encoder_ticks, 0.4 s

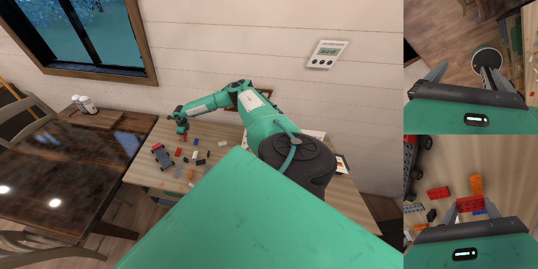R joints 73 49 -107 74 -95 60 -4, 627 -413 80, 0 -2 -100, 53 -85 2, 63. L joints 143 78 -122 129 111 -100 50, 391 373 501, 0 0 -100, 0 -100 0, 110. Torso joints 772. Base. Head -46 49. Camera 109 -56 797, 46 -47 -75, -72 -70 0
2880,2602,836,2887,973,2726,2002,63,3680,2938,658,3517,3306,915,2614,110,772,0,0,2048,1526,2601

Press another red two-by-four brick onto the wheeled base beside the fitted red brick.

2902,2475,836,2859,979,2762,2425,50,3681,2938,658,3517,3306,914,2614,110,771,0,0,2048,1526,2601
